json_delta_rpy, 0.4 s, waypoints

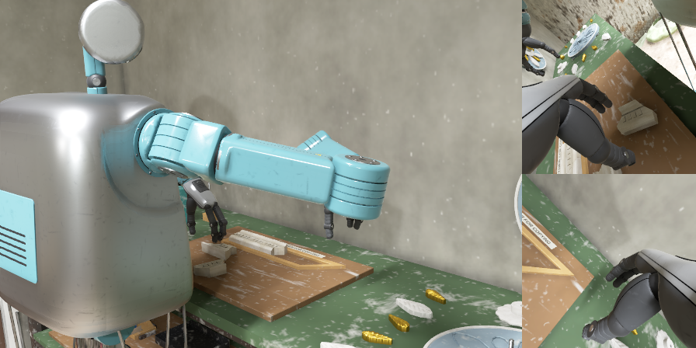R 468 -286 156, 0 0 -100, 100 -1 0, 74, tips 15 2 125, 21 91 125, 4 91 125. L 357 55 107, 0 0 -100, 1 100 0, 74, tips 15 -2 124, 21 -91 126, 4 -91 125. Base. Camera -590 -993 574, 73 65 -22, 66 -75 -4

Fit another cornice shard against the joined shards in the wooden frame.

{"right": {"position": {"x": -8.1, "y": -31.1, "z": -8.6}, "rotation": {"roll": 0.0, "pitch": 0.0, "yaw": 0.4}, "thumb": {"thumb_x": 0.2, "thumb_y": -0.1, "thumb_z": -0.1}, "index": {"index_x": -0.1, "index_y": 0.4, "index_z": 0.0}, "middle": {"middle_x": 0.0, "middle_y": 0.2, "middle_z": 0.0}}, "left": {"position": {"x": -15.7, "y": -33.6, "z": -30.3}, "rotation": {"roll": -0.3, "pitch": -0.1, "yaw": -15.1}, "grip": 0.78, "thumb": {"thumb_x": 0.2, "thumb_y": 0.3, "thumb_z": -0.3}, "index": {"index_x": 0.0, "index_y": -0.2, "index_z": 0.0}, "middle": {"middle_x": -0.1, "middle_y": 0.3, "middle_z": 0.0}}, "base": {"forward": -0.2, "left": 0.5, "turn_left": 0.0}}
